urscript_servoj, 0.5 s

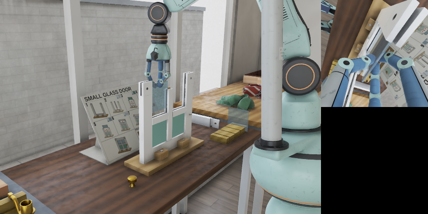R joints -39 12 105 -6 57 28, 352 278 310, 1 0 -100, 97 24 1, 6, tips 0 -6 145, 11 7 147, -11 8 147. Torso joints 286. Base. Camera -501 882 525, 78 -56 -28, -58 -81 1
servoj([-0.6766, 0.2136, 1.8312, -0.0980, 0.9899, 0.4812])
rq_move(244)
set_thumb([0.000, -0.006, 0.145])
set_index([0.011, 0.007, 0.147])
set_middle([-0.011, 0.008, 0.147])
set_torso([0.286])
set_base([0.000, 0.000, 0.0000])

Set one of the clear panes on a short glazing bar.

servoj([-0.6645, 0.2591, 1.8515, -0.0863, 0.9423, 0.4603])
rq_move(255)
set_thumb([0.000, 0.010, 0.137])
set_index([0.008, -0.001, 0.144])
set_middle([-0.008, -0.002, 0.144])
